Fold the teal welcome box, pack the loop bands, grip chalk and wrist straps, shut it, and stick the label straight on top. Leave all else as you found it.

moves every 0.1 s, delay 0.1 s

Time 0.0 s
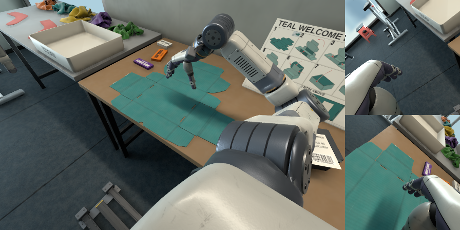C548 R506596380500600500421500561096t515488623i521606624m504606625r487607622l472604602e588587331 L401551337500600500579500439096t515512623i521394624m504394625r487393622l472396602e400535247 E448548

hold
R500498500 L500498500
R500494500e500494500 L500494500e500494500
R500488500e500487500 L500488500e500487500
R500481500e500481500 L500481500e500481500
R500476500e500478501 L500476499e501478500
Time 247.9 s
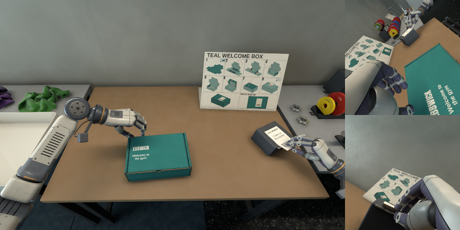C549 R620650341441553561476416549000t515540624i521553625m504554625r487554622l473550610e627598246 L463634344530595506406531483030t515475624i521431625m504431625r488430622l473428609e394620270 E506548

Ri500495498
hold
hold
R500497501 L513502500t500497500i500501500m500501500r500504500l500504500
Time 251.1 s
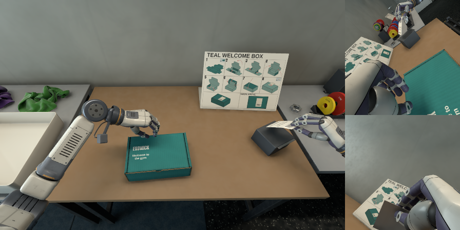C549 R614626348441553561476416549000t515542623i521553625m504553625r487553621l473550610e618613236 L476635344530595506407531482016t515469625i521438625m504437625r488437621l473435609e401623273 E506548

R475500498500502500500
R471500498500502500500
R467500498500502501500
R462500497500503501500
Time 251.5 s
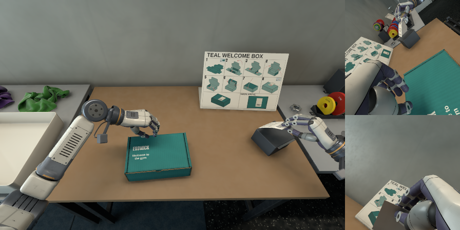C549 R605626348443553563477416550000t515542623i521553625m504553625r487553621l473550610e616615231 L476635344530595506407531482016t515469625i521438625m504437625r488437621l473435609e401623273 E506548

R459501496500503500500
R455501496500503500500e486511484
R451500495500504500500
R447500494500504500500
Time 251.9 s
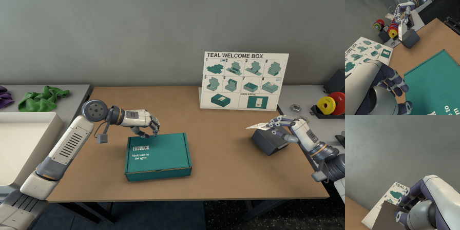C549 R589626346445553565479416551000t515542623i521553625m504553625r487553621l473550610e612619225 L476635344530595506407531482016t515469625i521438625m504437625r488437621l473435609e401623273 E506548

R444500493500504500500
R439501493500505500500
R437501492500505500500
R433500491501505500500t501508497m501496498
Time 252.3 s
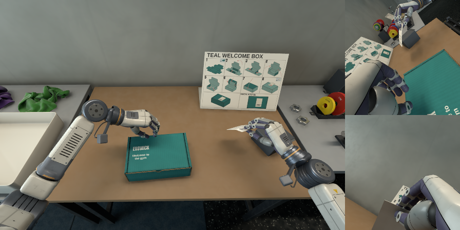C549 R566627344450553568483416552000t515542623i521553625m504553625r487553621l473550610e607622219 L476635344530595506407531482016t515469625i521438625m504437625r488437621l473435609e401623273 E506548

R429500490501506500500
R426500489500506500500
R422500487500506500500e483513518
R420501486500507500500
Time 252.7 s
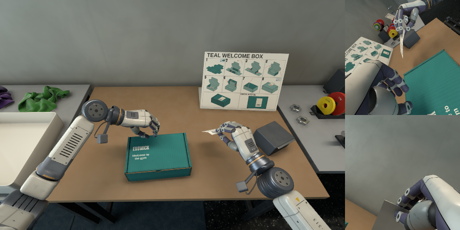C549 R538627340455553572487416553000t515541623i521553625m504553625r487553621l473550610e602627221 L476635344530595506407531482016t515469625i521438625m504437625r488437621l473435609e401623273 E506548

R416502484500507500500
R412502483499507500500e429530506
R412501482499507500500e423525503
R438499487500505500500e446514503
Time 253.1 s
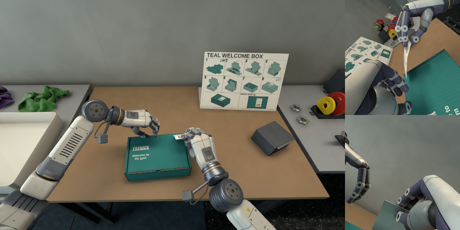C549 R505628334463553576492416554000t516541623i521553625m504553625r487553621l473550610e582636226 L476636344530595506407531482016t515469625i521438625m504437625r488437621l473435609e400623273 E506548

R474500494
R498501500
hold
hold
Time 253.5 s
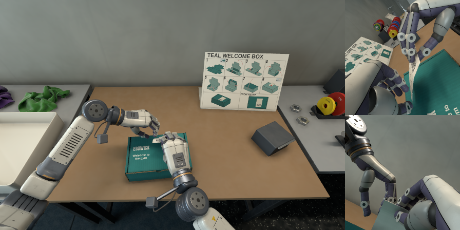C549 R490627331467553578494416554000t516541623i521553625m504553625r487553621l473550610e569640226 L477636344530595506407531482016t515469625i521438625m504437625r488437621l473435609e401623273 E506548

hold
hold
R500500500
L500500501
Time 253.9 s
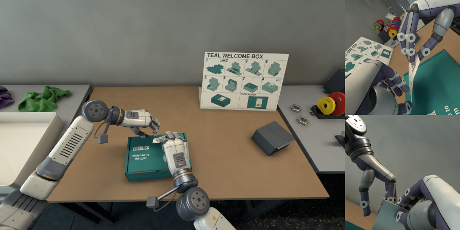C549 R490627331466553578494416554000t516541623i521553625m504553625r487553621l473550610e569640226 L477636344530595506407531482016t515469625i521438625m504437625r488437621l473435609e401623273 E506548

hold
L499500500
hold
hold
